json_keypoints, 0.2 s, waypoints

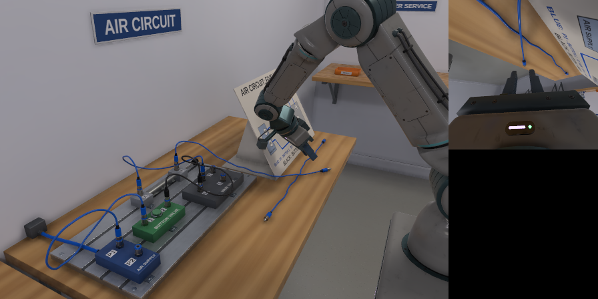R 422 -238 77, -41 -50 -76, 77 -64 1, 26. Base. Camera 185 715 516, 44 -80 -41, -87 -49 0
{"arm": {"points": [471.5, -178.0, 168.1, 404.3, -223.9, 77.0, 439.5, -253.1, 77.2]}, "base": [0.0, 0.0, 0.000]}

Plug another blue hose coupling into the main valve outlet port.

{"arm": {"points": [462.1, -183.2, 148.3, 392.0, -234.6, 62.5, 427.8, -263.1, 62.5]}}
